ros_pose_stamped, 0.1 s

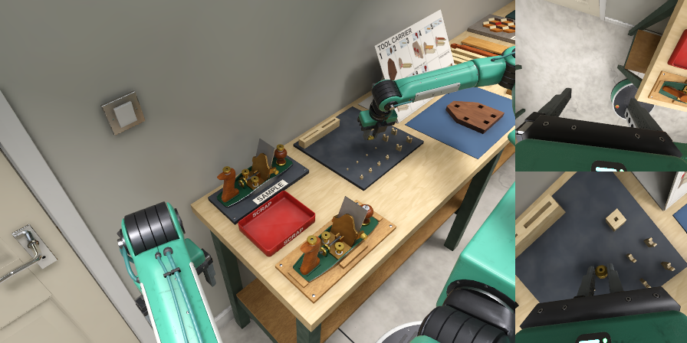R 607 -318 60, 25 -18 -95, -56 -83 1, 23. L 463 527 260, 0 0 -100, 0 -100 0, 110. Base. Camera 90 627 894, 56 -46 -69, -69 -72 -9
right_pose: {position: {x: 0.6070, y: -0.3176, z: 0.0603}, orientation: {x: 0.945, y: -0.288, z: 0.148, w: 0.050}}
right_gripper: {position: 0.0228}
left_pose: {position: {x: 0.4633, y: 0.5271, z: 0.2598}, orientation: {x: 1.000, y: 0.000, z: -0.001, w: 0.000}}
left_gripper: {position: 0.1100}
base: {forward: 0.0000, left: 0.0000, turn_left: 0.000}

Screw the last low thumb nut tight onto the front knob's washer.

right_pose: {position: {x: 0.6104, y: -0.3139, z: 0.0610}, orientation: {x: 0.954, y: -0.291, z: 0.066, w: 0.021}}
right_gripper: {position: 0.0000}
left_pose: {position: {x: 0.4631, y: 0.5273, z: 0.2600}, orientation: {x: 1.000, y: 0.000, z: -0.001, w: 0.000}}
base: {forward: -0.0001, left: -0.0001, turn_left: 0.000}
